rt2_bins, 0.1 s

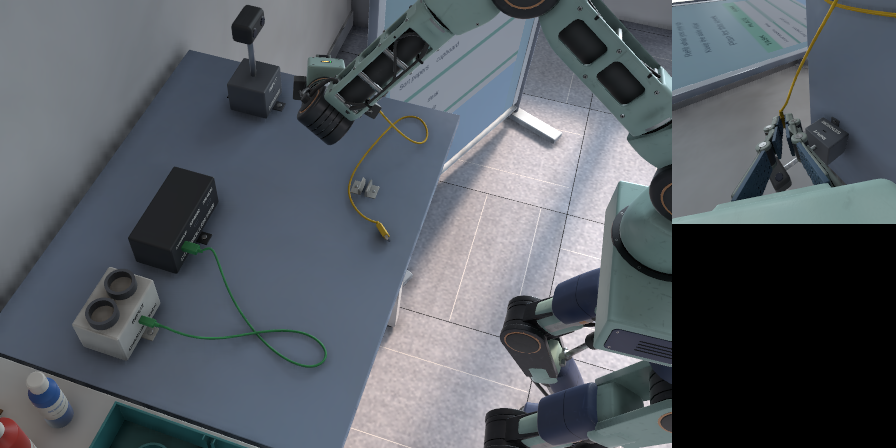R 631 -240 153, 28 -85 -44, -5 44 -90, 7. Base. Camera 316 782 1077, 17 -59 -79, -96 -28 0

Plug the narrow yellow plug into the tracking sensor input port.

0 143 130 119 113 128 130 255 128 128 128
